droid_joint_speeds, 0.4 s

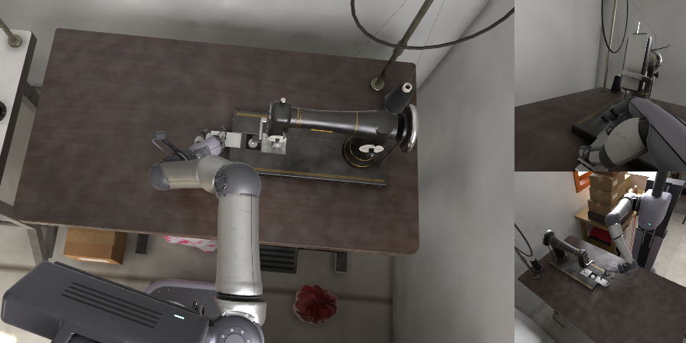R joints 98 -1 39 88 50 93 14, 574 -57 62, 76 -9 -64, 15 -94 31, 22, tips 12 16 105, 13 63 106, 5 37 62, -8 34 55. Torso joints 756. Camera 109 -154 1239, 30 -2 -96, 8 -100 5

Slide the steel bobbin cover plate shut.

[-0.17, -0.08, -0.19, -0.10, -0.24, -0.08, 0.08, 0.73, 0.000, 0.000, 0.000, 0.000, 0.000, 0.000, 0.000, 0.000, 0.000, 0.000, 0.000, 0.000, 0.000]
